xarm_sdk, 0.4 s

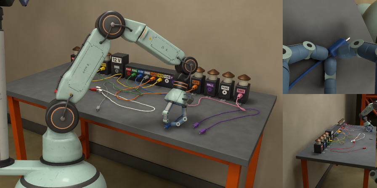R 58 -408 5, -40 27 -88, 13 96 23, 12, tips 0 -12 132, 16 10 131, -9 6 133. Base. Camera -1051 -278 582, 93 -1 -37, -1 -100 2
arm.set_servo_cartesian([57.7, -407.9, 4.7, 165.1, -24.6, 178.6])
arm.set_gripper_position(69)
arm.move_thumb(0.0, -11.7, 132.4)
arm.move_index(16.4, 9.8, 130.6)
arm.move_middle(-8.7, 5.8, 133.2)
base.move(0.0, 0.0, 0.0)

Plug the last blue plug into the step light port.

arm.set_servo_cartesian([56.7, -408.2, 6.2, 165.0, -24.4, 178.6])
arm.set_gripper_position(0)
arm.move_thumb(0.0, -4.2, 127.5)
arm.move_index(7.6, 4.4, 126.8)
arm.move_middle(-0.5, 0.5, 125.6)
base.move(0.2, -0.1, 0.0)
